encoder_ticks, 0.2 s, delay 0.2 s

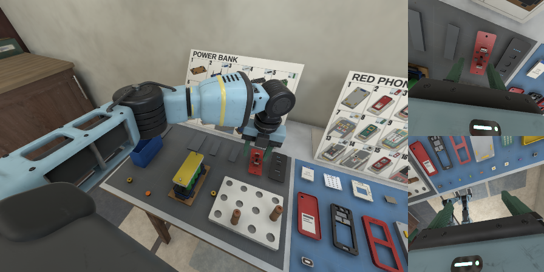R joints 137 70 -79 127 -68 107 -119, 371 -313 228, 0 0 -100, 0 -100 0, 110. L joints 115 12 -87 69 84 -91 66, 596 58 49, -1 2 -100, 16 -99 -2, 52. Torso joints 360. Base. Head 28 43. Camera 204 39 464, 64 34 -68, 47 -88 0
3612,2842,1144,3496,1269,3266,699,110,3361,2189,1057,2832,3009,1014,2797,52,360,0,0,2048,2367,2538

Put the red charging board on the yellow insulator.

3611,2842,1144,3496,1269,3266,698,110,3354,2160,1059,2784,2998,1024,2781,51,360,0,0,2048,2367,2538
